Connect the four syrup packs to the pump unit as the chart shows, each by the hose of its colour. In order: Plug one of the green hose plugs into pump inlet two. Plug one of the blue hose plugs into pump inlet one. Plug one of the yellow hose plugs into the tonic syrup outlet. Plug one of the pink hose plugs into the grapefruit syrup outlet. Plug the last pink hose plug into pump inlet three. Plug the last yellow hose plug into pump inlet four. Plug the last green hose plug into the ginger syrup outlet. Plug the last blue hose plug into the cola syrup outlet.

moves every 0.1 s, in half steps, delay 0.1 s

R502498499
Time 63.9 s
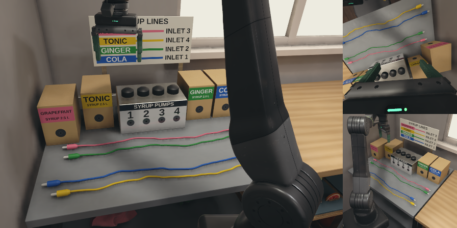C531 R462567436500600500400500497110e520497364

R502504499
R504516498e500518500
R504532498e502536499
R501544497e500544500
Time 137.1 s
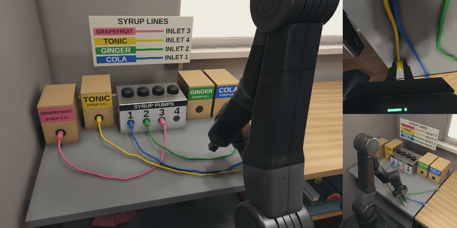C531 R572644405546589504491500600017e546512360

hold
hold
R495488502500496500500
R487476510500490500500
R478460519500482500500
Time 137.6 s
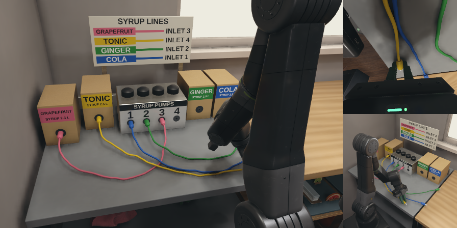C531 R571642406546589506488500599017e547511357

R470446526500474500500
R466448531500468500500
R462460532500466500500
R458476534500464500500
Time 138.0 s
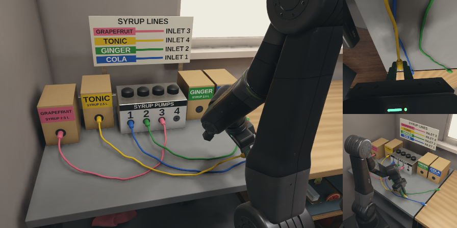C531 R564631412544589516466500594017e549509346

R457490537500464500500
R457498537500464500500
R456498535500462500500
R456496535501462502500
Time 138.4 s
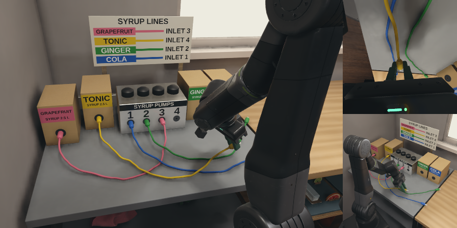C531 R554630420538588527441501581017e548509347

R456498535501462502500
R456498535501462502500
R456498535500462500500
R457498532500464500500
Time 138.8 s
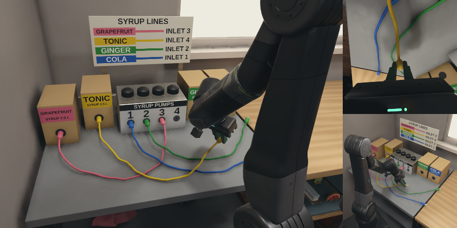C531 R544630428529589537421500561017e546510349

R456498533500464500500
R456496533501462502500
R456498533499462503500
R456498533500464500500
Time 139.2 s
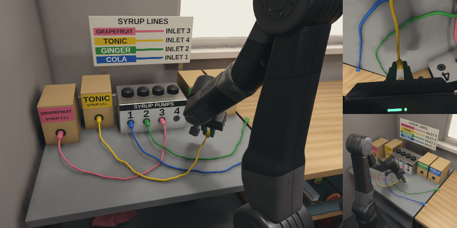C531 R535629435517589543407500537017e545510352

R456498533500464500500
R455496531501462502500
R455498531500462500500
R456504533500464500500
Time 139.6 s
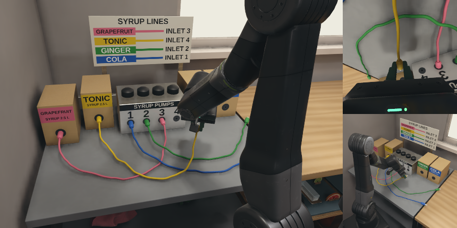C531 R525629443505589546400500509017e542511356

R455510536500464500500
R457516537500464500500
R461520535500468500500
R470518526501476502500
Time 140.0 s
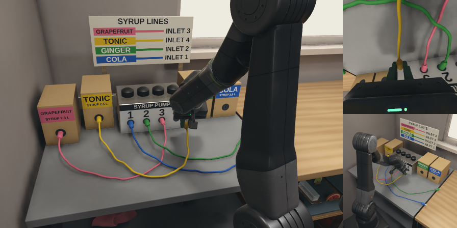C531 R515632451493589545401501483017e538514364

R481512515501484502500
R492504506
hold
hold
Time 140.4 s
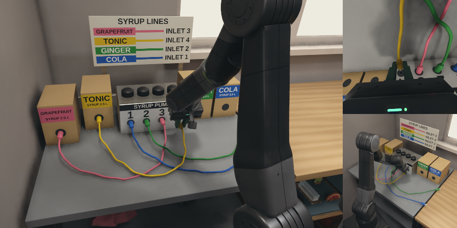C531 R513634453489589545403500476017e536515366

hold
hold
hold
R503498497
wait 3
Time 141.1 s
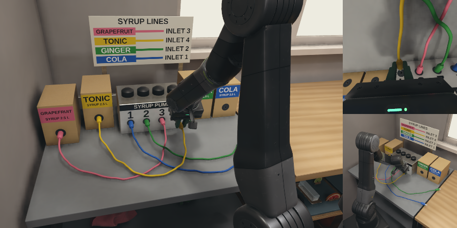C531 R513634453489589545403500476017e537515366

hold
hold
hold
R496500511
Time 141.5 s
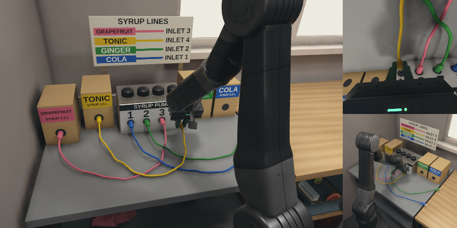C531 R513634453489589545403500476017e537515366

R494500520500498500500
R494500520
R496498515
R498498514
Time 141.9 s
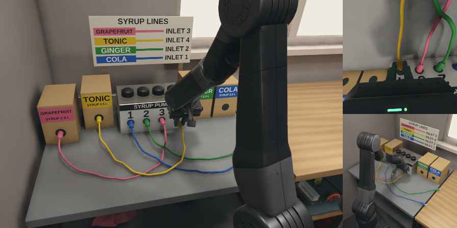C531 R511634456489589545403500476017e535516369

R498498514
R496498515
R496498520
R495500522500500500500
